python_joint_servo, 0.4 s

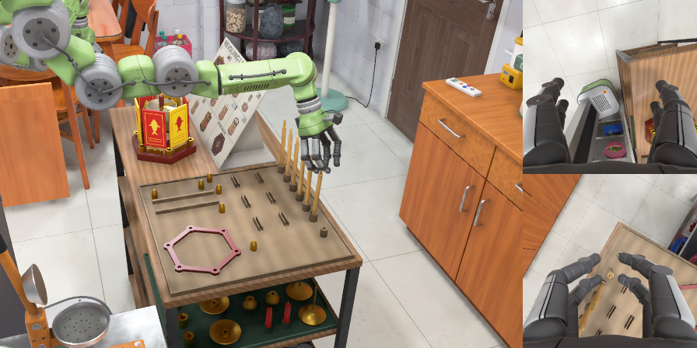R joints 18 36 45 11 131 93 -60, 662 -474 201, 12 -41 -90, -96 -28 0, 25, tips 18 -20 147, 18 21 147, -18 20 147, -18 -20 146. L joints 43 -17 65 65 120 148 -130, 373 467 169, 0 0 -100, 89 -46 0, 126, tips 18 74 147, 18 -74 147, -18 -74 147, -18 74 147. Torso joints 838. Base. Camera -231 -1422 1028, 49 67 -56, 82 -56 4
right.servo_j([0.307, 0.624, 0.791, 0.187, 2.287, 1.621, -1.038])
right.gripper.move(0.025)
right.move_thumb(0.018, -0.020, 0.147)
right.move_index(0.018, 0.021, 0.147)
right.move_middle(-0.018, 0.020, 0.147)
right.move_ring(-0.018, -0.020, 0.146)
left.servo_j([0.749, -0.289, 1.129, 1.126, 2.093, 2.585, -2.275])
left.gripper.move(0.126)
left.move_thumb(0.018, 0.074, 0.147)
left.move_index(0.018, -0.074, 0.147)
left.move_middle(-0.018, -0.074, 0.147)
left.move_ring(-0.018, 0.074, 0.147)
torso.move(0.838)
base.move(0.000, 0.000, 0.000)

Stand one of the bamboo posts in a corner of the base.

right.servo_j([0.309, 0.627, 0.751, 0.197, 2.300, 1.585, -1.015])
right.gripper.move(0.022)
right.move_thumb(0.018, -0.019, 0.147)
right.move_index(0.018, 0.019, 0.146)
right.move_middle(-0.018, 0.019, 0.147)
right.move_ring(-0.018, -0.019, 0.146)
left.servo_j([0.749, -0.289, 1.127, 1.126, 2.093, 2.584, -2.275])
